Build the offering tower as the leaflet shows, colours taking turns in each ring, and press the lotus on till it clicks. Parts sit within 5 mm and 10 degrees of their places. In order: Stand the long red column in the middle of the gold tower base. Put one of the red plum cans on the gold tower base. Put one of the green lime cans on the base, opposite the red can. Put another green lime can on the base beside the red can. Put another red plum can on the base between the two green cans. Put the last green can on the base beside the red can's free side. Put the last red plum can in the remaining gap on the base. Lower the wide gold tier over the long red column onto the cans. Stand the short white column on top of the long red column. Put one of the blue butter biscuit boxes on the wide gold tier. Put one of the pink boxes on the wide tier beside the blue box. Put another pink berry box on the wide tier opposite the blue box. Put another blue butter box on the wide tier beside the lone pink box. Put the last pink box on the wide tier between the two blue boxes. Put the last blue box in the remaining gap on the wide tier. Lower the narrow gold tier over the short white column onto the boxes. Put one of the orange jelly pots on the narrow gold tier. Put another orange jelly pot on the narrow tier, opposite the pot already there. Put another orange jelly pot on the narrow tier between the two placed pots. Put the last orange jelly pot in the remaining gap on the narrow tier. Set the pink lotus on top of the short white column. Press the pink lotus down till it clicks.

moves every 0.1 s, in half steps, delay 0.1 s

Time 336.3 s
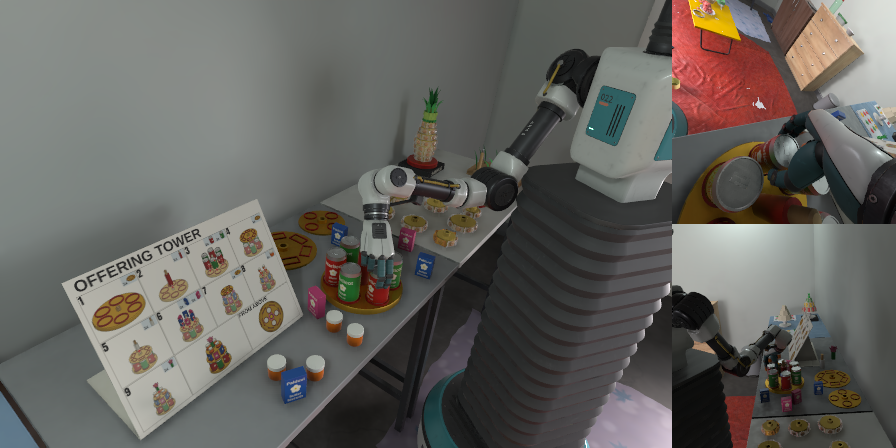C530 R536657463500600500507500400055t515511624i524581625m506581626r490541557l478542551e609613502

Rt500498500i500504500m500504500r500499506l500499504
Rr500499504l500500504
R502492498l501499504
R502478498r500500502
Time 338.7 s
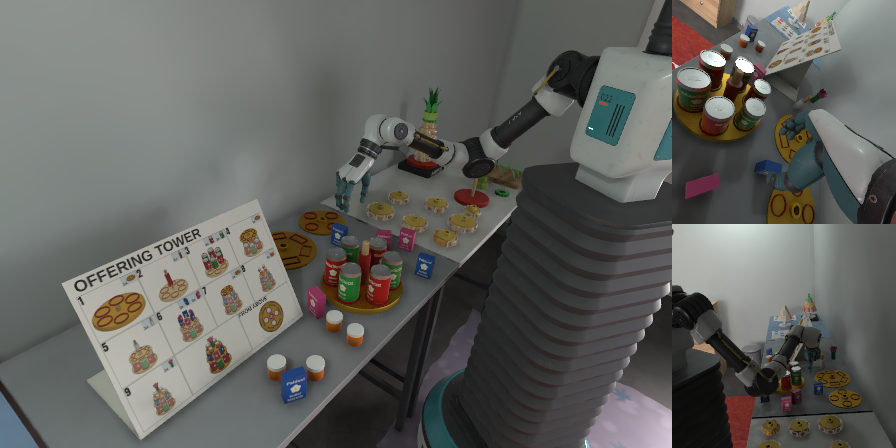C530 R520639523500600500431500428061t515509624i524585625m506585625r491540566l479539559e612612554

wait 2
B501500501
B505503510
B512507527
B520512545
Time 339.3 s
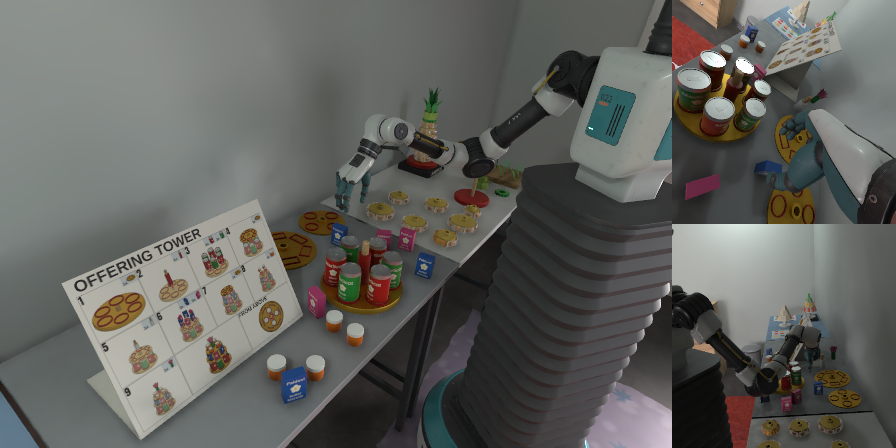C530 R520639522500600500431500427061t515509624i524585625m506585625r491540566l479539559e611612553

B527517559
B531519564
B531519564
B526516554
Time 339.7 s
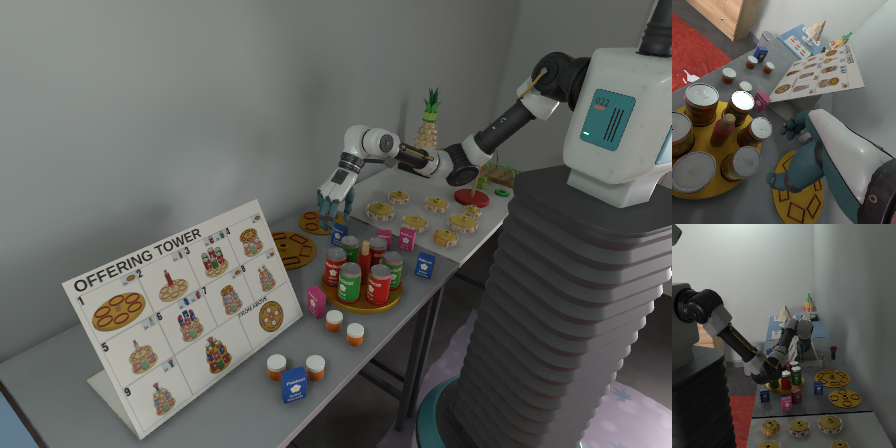C530 R506640484500600500445500416061t515509624i524585625m506585625r491540566l479539559e589612530

B518512541
B508505522
hold
hold
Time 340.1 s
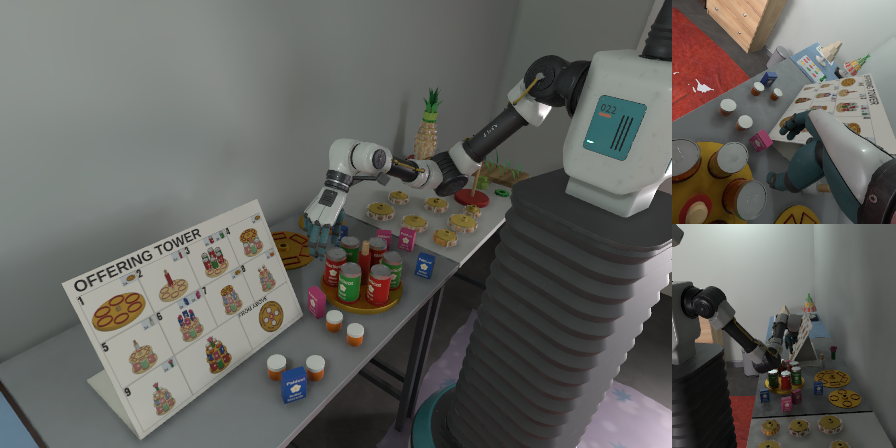C530 R502639463500600500454500411061t515509624i524585625m506585625r491540566l479539559e582612519

hold
hold
hold
hold
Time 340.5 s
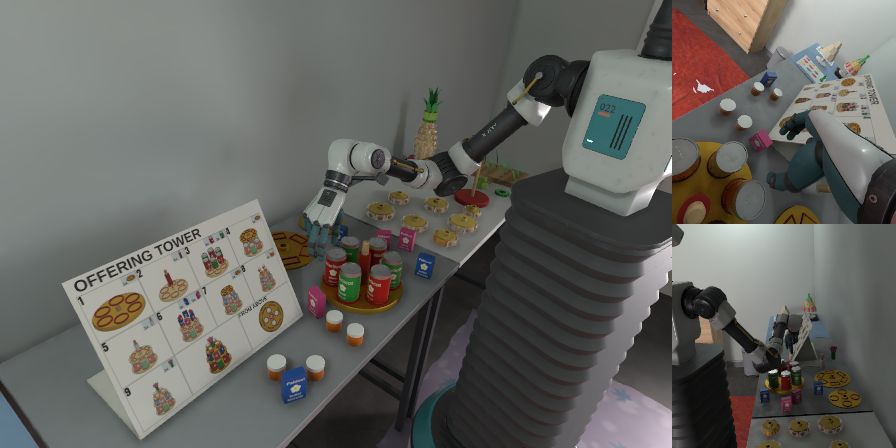C530 R502639464500600500453500411061t515509624i524585625m506585625r491540566l479539559e582612519

hold
R497504512500504500500
R488510523500510500500
R473522548500522500500
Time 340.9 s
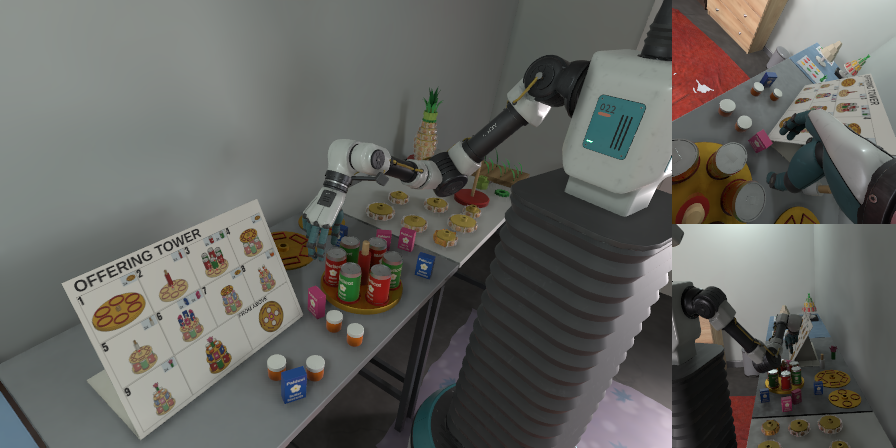C530 R502639464500600500453500412061t515509624i524585625m506585625r491540566l479539559e582612519

R464530567500532500500
R456536584502538500500
R452536588502540502500
R452536588500540502500
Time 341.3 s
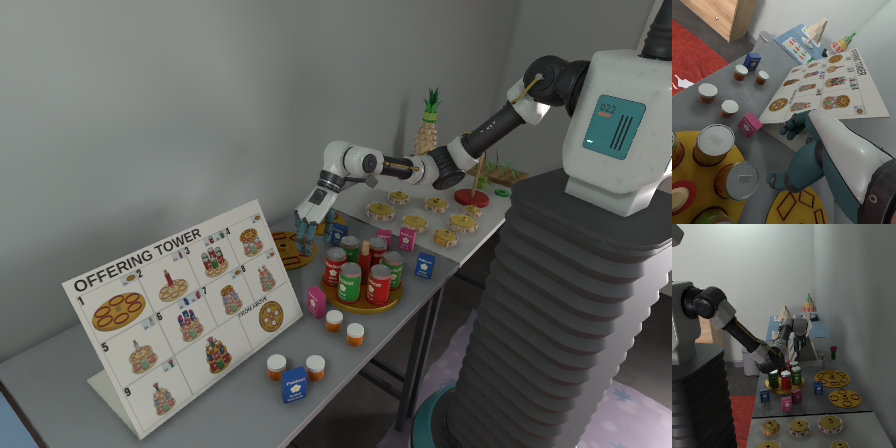C530 R494645478500600500436501424061t515509624i524585625m506585625r491540566l479539559e582609528

R452538588500542500500
R451538590500542500500
R449538590500542502500
R449540590500542502500
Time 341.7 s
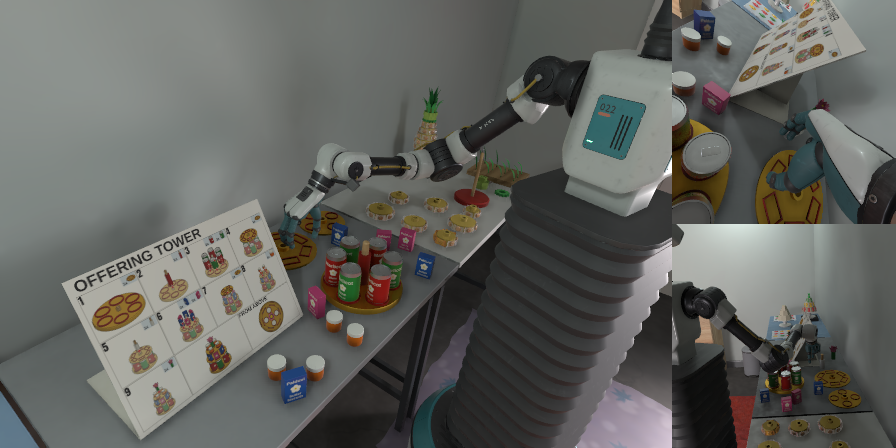C530 R484652494501600500418500443061t515509624i524585625m506585625r491540566l479539559e580606532

R451544590502542502500
R454548584502540500500
R461550575502536500500
R473544554500526500500
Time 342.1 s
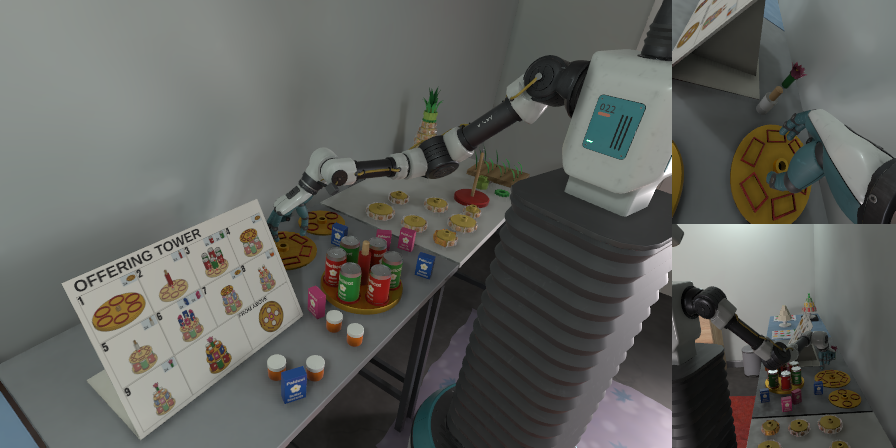C530 R475659509500600500407500464061t515509624i524585625m506585625r491540566l479539559e578604531

R487536533502516502500
R497520512
hold
R504500498500500500500
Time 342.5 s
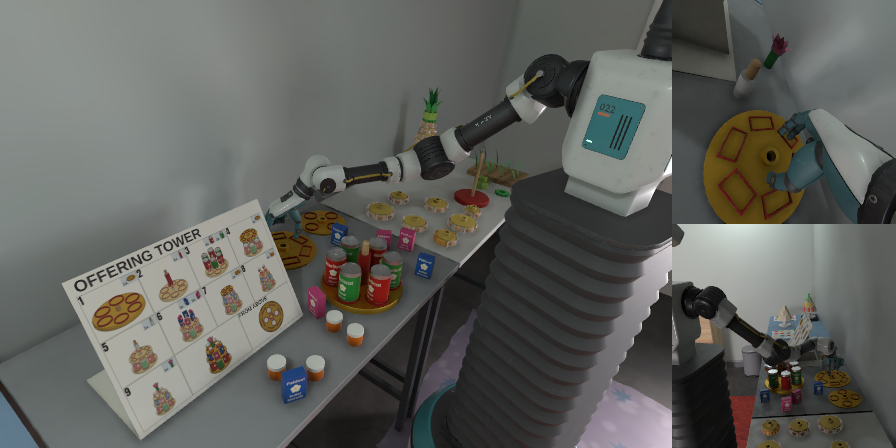C530 R470667517500600500403500477061t515509624i524585625m506585625r491540566l479539559e574604526

hold
hold
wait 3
R506496499
hold
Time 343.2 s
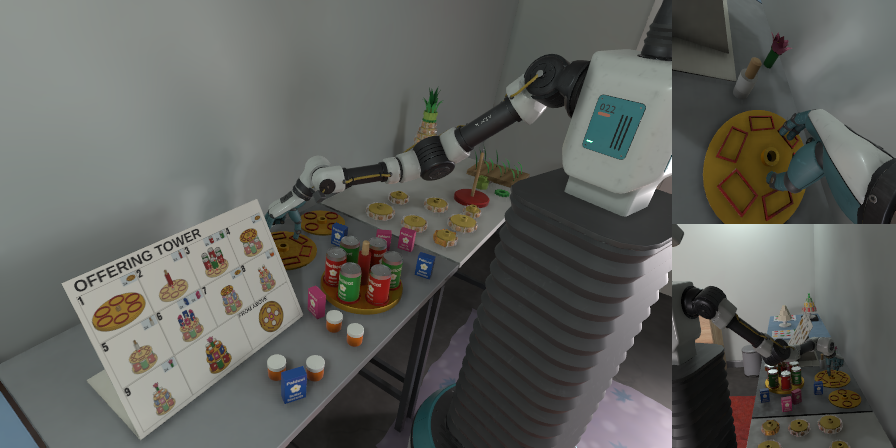C530 R470667517500600500403500477061t515509624i524585625m506585625r491540566l479539559e574604526

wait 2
Rt500501500i500499500
R506504499t500512499i499494500m500494499r500500499l500500499
R506508499t500503500i500496500m500496500r499500500l500500501
R506512499t501516499i499491500m500491499r499500499l500500499
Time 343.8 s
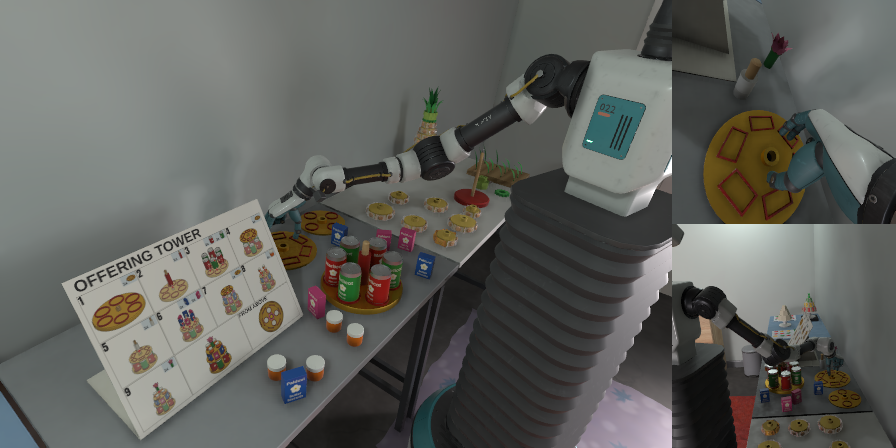C530 R471667517500600500403500477052t515515624i524582625m506582625r491540565l479539559e574604526

R506512501t500497500i500501500m500500501r500500501l500500501
R506512501i500502500m500502500
R506510499
R506510499
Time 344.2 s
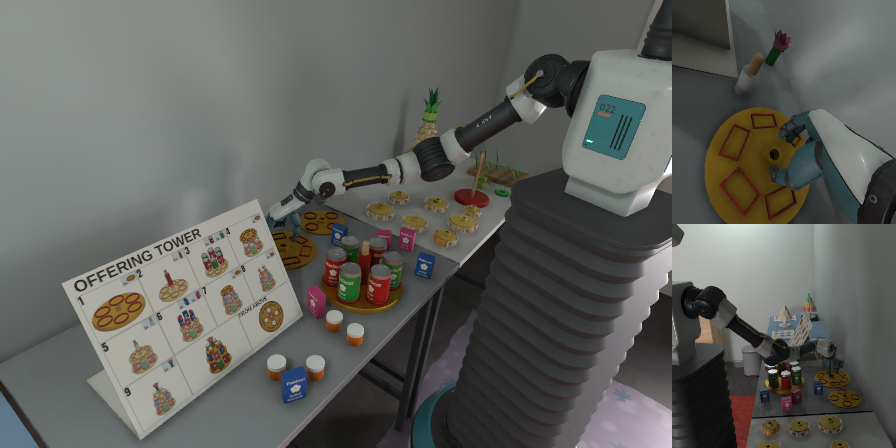C530 R471669517500600500403500477051t515514624i524581625m506581625r490540566l479539560e574604524

R506512499
R506512501
R506510499
R506512499
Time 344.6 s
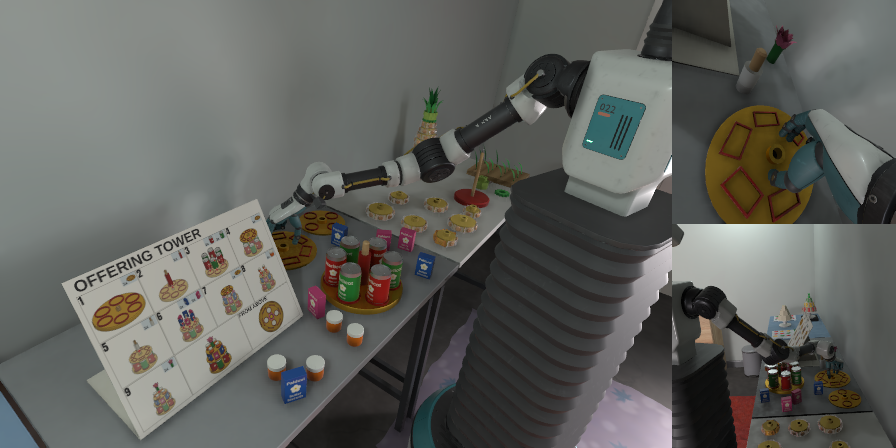C530 R471671517500600500403500477053t515513624i524581625m506581625r490540566l479539560e573604523

R506510499
R506510499
R506508501
R506510499
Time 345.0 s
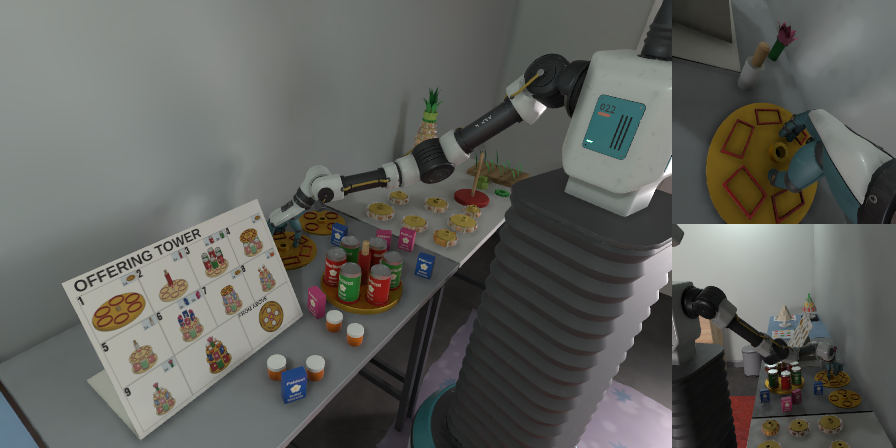C530 R471674517500600500403500477053t515513624i524581625m506581625r490540566l479539560e573604522

R506498499
Rt500500501
hold
Ri500501500
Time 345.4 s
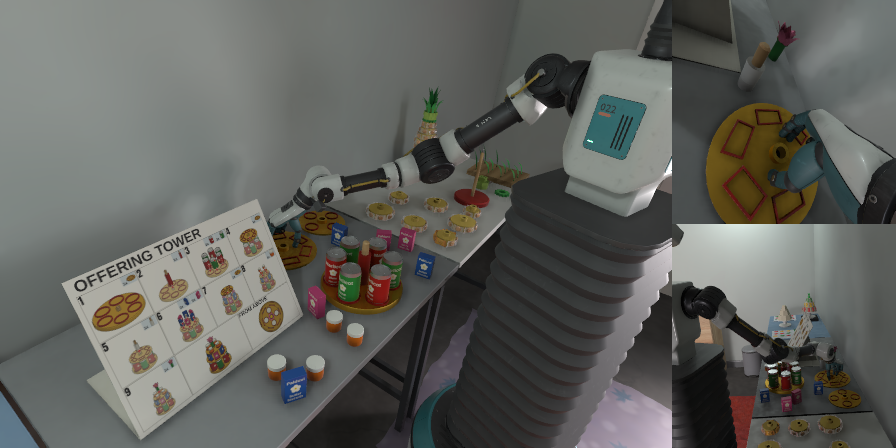C530 R471674517500600500403500477053t515512624i524581625m506581625r490540566l479539560e573604522

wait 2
Rt500505499i500495500m500495500
hold
Rt500505500i500495500m500495500
Rt500504500i500495500m500496500
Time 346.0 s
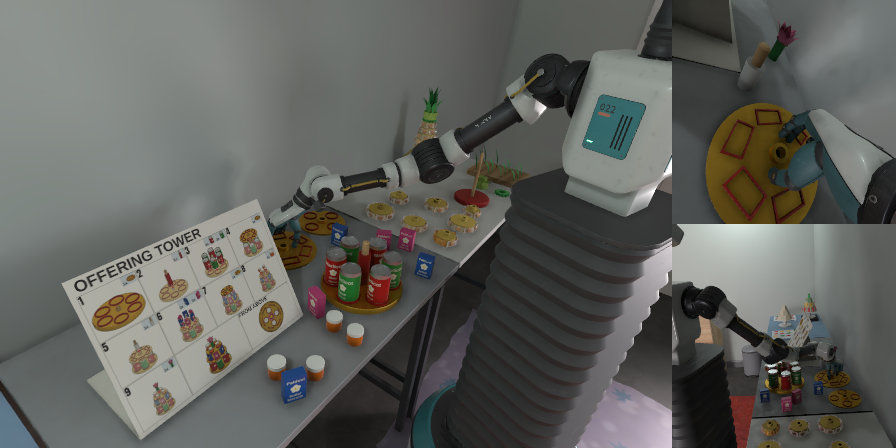C530 R471674517500600500403500477045t515517624i524578625m506577625r490540566l479539560e573604522

Rm500496500
Rt500504500i500495500m500496500
Ri500495500m500496500
Rt500504500i500495500m500496500
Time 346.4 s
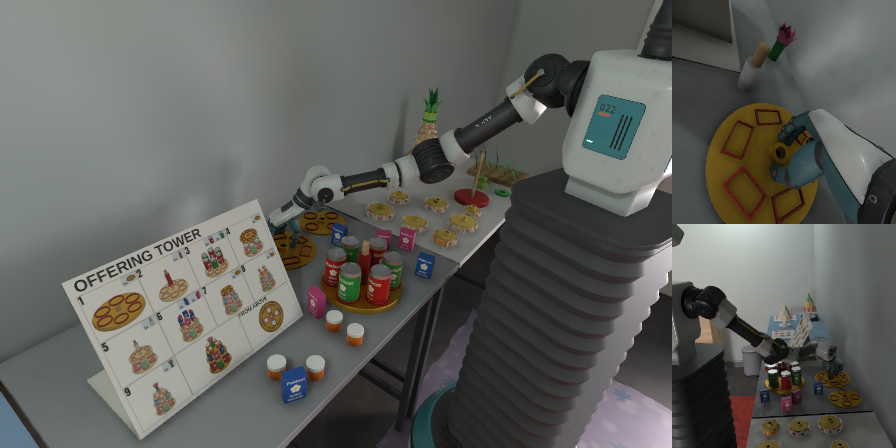C530 R471674517500600500403500477038t515520624i524574625m506572625r490540566l479539560e573604522

Rt500504500i500495500m500496500
Rt500504500i500495500m500496500
Rt500504500i500495500m500496500
Rt500499500i500494500m500496500
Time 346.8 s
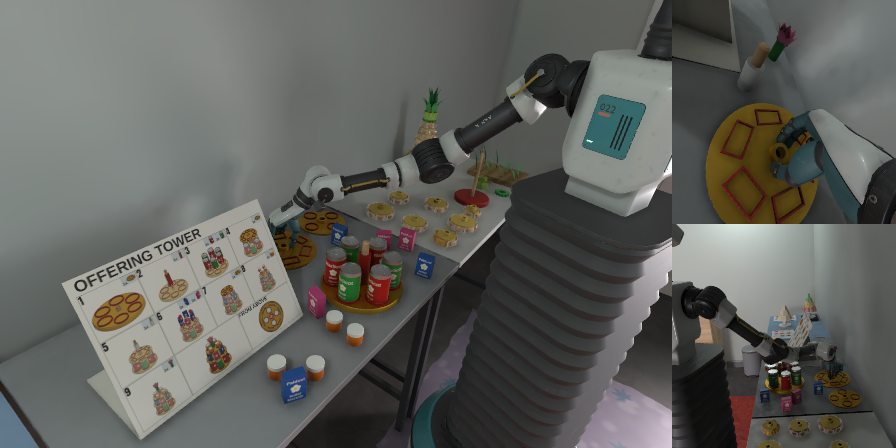C530 R471674517500600500403500477028t515524624i524568626m506567625r490540566l479539560e573604522

Ri500494500m501500500
Rt500508499i499496499m500498499l500500499
Rt501521495i499493497m500493497r500500497l500500497
Rt502530490i498488495m499488495l501500497
R506494501t503529490i498487496r500500497
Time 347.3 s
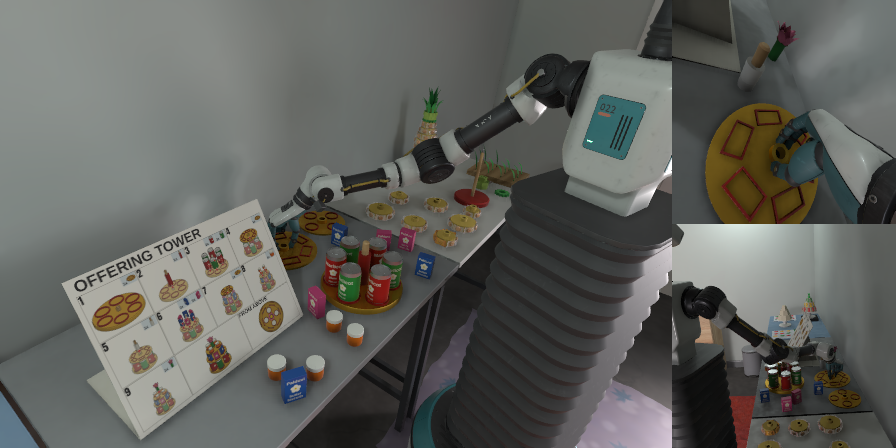C530 R471674517500600500403500477024t515526624i524565625m506565625r490540564l479539558e573604522

R504480498i498486495m499487495r500500497l501501497
R506458497m500487495r500500497
R515428491r500500497l500500498
R528408485r500500497l500500498
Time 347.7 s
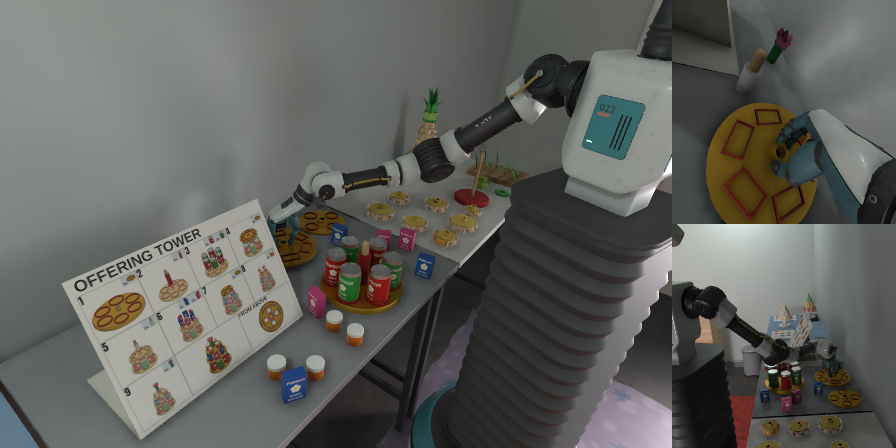C530 R471668516500600500403500477023t515527624i524565625m506564625r490540560l479540555e575604526

R541398474500498500500
R554402463i497486496r500501498l500501498
R568412456500496500500
R577422449500496500500
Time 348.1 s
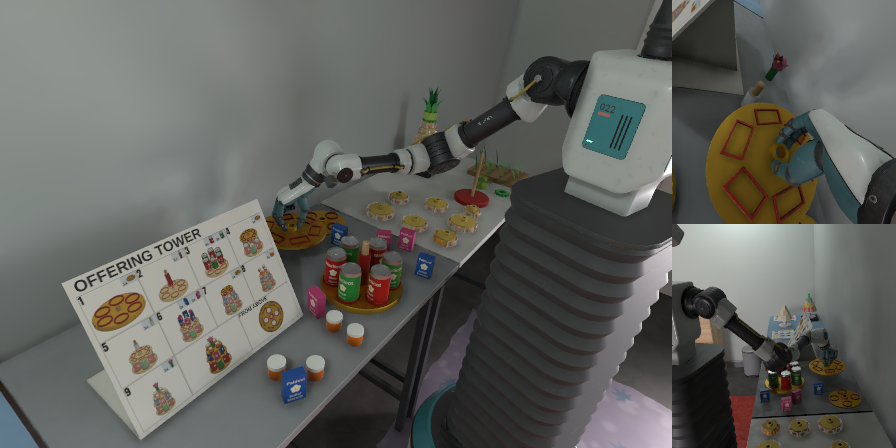C530 R480650511500600500403500476023t515527624i524565625m506565625r491541558l479541552e582603540

R583434446500494498500r499501499l500501499
R588444442498494498500
R592452440
R594458437498496500500i498485495r500501499l500500499
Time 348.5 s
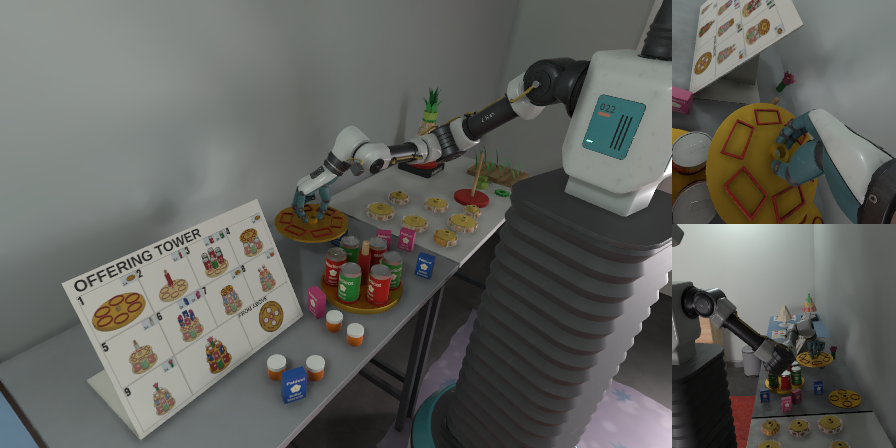C530 R496638501500600500404500473023t515527624i524565625m506565625r490541557l478542552e588599550

R597460435500494500500
R597466435500494498500
R597472435500494498500
R595482435498494498500
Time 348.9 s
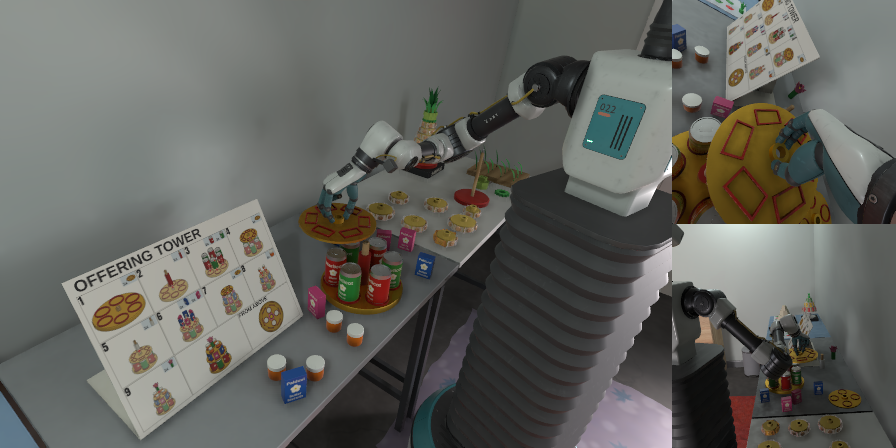C530 R513632489500600500405500469023t515527624i524565625m506565625r490542556l478542551e595603550

R584496440
R569510450500496500500
R545524466
R526528480
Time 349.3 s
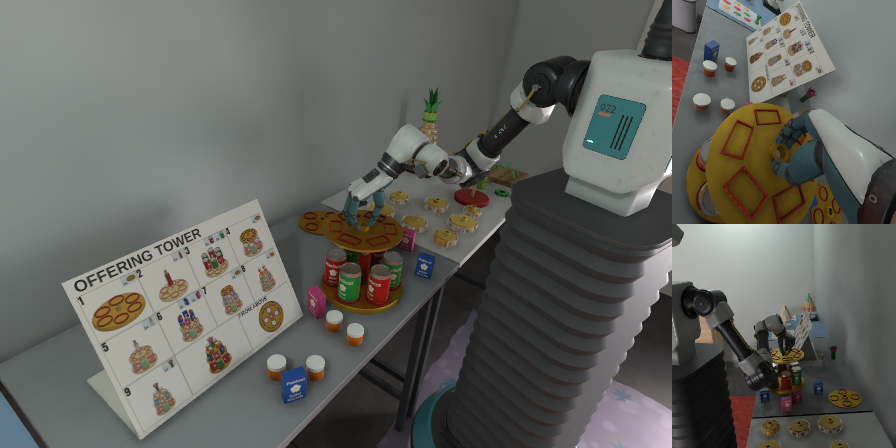C530 R526632480500600500406500467023t515527624i524565625m506565625r490542556l478542551e606617536

hold
R504508496
hold
hold
hold
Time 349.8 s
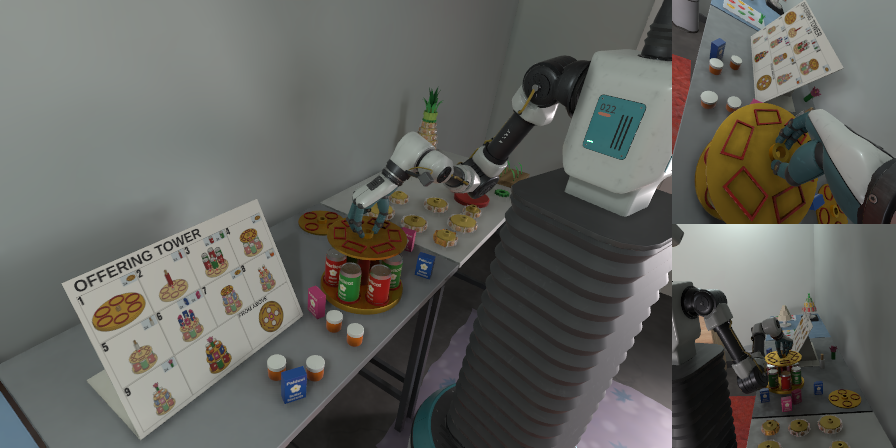C530 R527635479500600500406500467023t515527624i524565625m506565625r490542556l478542551e609619533

hold
hold
R502502496
hold
R503502494
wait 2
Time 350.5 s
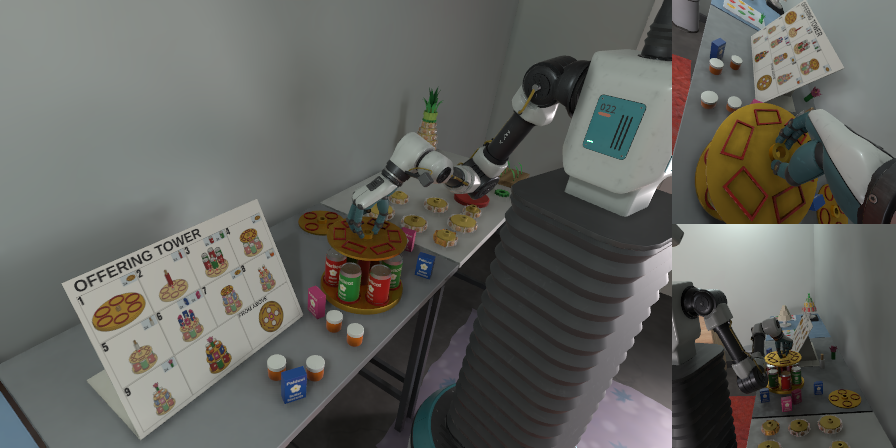C530 R527635479500600500406500467023t515527624i524565625m506565625r490542556l478542551e609619532

hold
R504502498
R504506498500502502500
R504510498
R504512498
